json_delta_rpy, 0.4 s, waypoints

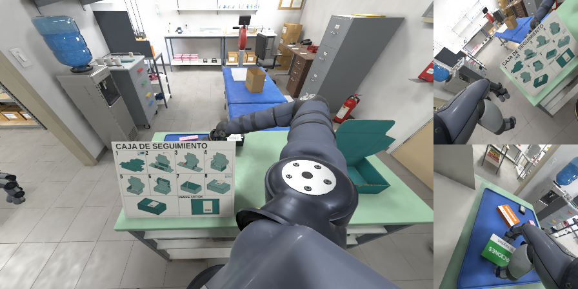R 490 -409 20, -2 4 -100, 94 33 0, 56, tips 15 9 124, 24 81 125, 6 81 125, -10 40 67, -21 39 59. L 482 114 330, 0 0 -100, -50 86 0, 42, tips 15 -18 124, 24 -75 125, 7 -75 125, -10 -41 66, -21 -39 60. Base. Head -50 44. Camera 103 -63 608, 46 -55 -70, -77 -64 0

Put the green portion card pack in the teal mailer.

{"right": {"position": {"x": -0.2, "y": -0.1, "z": 2.0}, "grip": 0.40, "thumb": {"thumb_x": 1.0, "thumb_y": 21.8, "thumb_z": -2.9}, "index": {"index_x": -0.9, "index_y": -10.4, "index_z": -0.9}, "middle": {"middle_x": 0.0, "middle_y": -9.9, "middle_z": -1.8}, "ring": {"ring_x": 0.0, "ring_y": 0.0, "ring_z": -3.0}, "little": {"little_x": 1.0, "little_y": 0.0, "little_z": -3.0}}, "left": {"position": {"x": -0.1, "y": 0.1, "z": 0.1}, "rotation": {"roll": -0.3, "pitch": -0.2, "yaw": -0.2}, "thumb": {"thumb_x": 0.0, "thumb_y": 0.3, "thumb_z": 0.5}, "index": {"index_x": 0.0, "index_y": 0.1, "index_z": 0.0}, "middle": {"middle_x": 0.0, "middle_y": 0.1, "middle_z": 0.7}, "little": {"little_x": -0.5, "little_y": -0.1, "little_z": -1.6}}, "head": {"pan": 0.1, "tilt": 0.0}}
